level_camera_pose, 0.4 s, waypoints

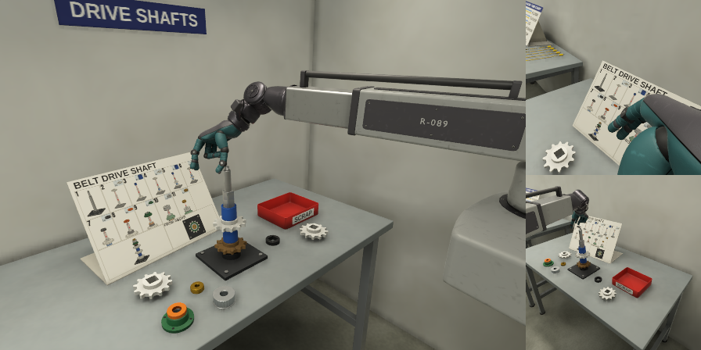R -153 252 799, -18 89 -42, -92 0 40, 60, tips 15 10 122, 23 85 123, 6 84 123, -8 31 78, -18 32 70. Base. Camera 560, 0 33 94, 100 1 0
R462563450482589458408500540060t500500500i500500500m500500500r500500500l500500500 B500500500

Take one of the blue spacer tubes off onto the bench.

R474580458481587455408500540059r499500500l500500501
